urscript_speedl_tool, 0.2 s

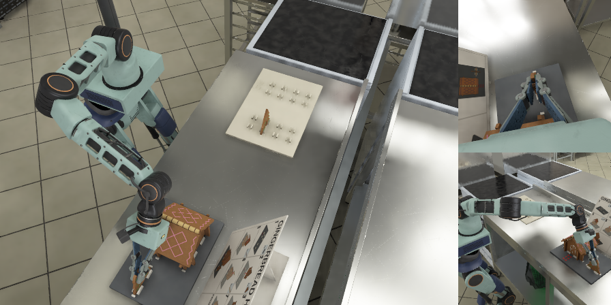R -253 1015 298, -24 81 -53, -91 0 42, 7. Base. Camera 1092, 0 82 57, 100 0 0

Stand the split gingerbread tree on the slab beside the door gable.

speedl(in_tool([0.000, 0.000, 0.000, 0.00, 0.01, 0.00]), a=5)
rq_move(204)
set_base([0.000, 0.000, 0.00])
